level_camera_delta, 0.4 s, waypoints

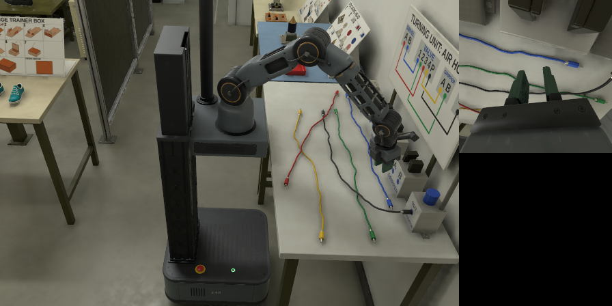R 559 890 1042, 23 97 9, 38 -1 -92, 28. Base. Camera 1843, 2 63 77, 100 -3 0

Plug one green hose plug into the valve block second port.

R485500646501460500500 B500500500
